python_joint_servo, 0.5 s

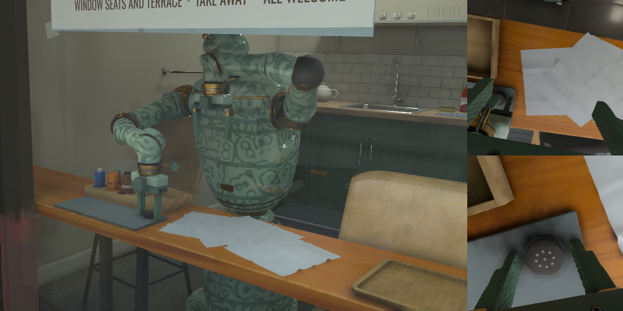R joints 92 5 -85 76 110 -109 105, 551 18 20, -1 0 -100, 0 100 0, 55. L joints 136 37 -92 124 154 -110 123, 394 120 254, 0 0 -100, 0 100 0, 110. Torso joints 177. Base. Camera 1525 1072 474, -78 -60 -19, -61 79 4
right.servo_j([1.601, 0.093, -1.488, 1.318, 1.927, -1.904, 1.830])
right.gripper.move(0.055)
left.servo_j([2.377, 0.646, -1.597, 2.171, 2.692, -1.915, 2.139])
left.gripper.move(0.110)
torso.move(0.177)
base.move(0.000, 0.000, 0.000)

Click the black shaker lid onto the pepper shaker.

right.servo_j([1.600, 0.094, -1.487, 1.320, 1.926, -1.903, 1.830])
right.gripper.move(0.001)
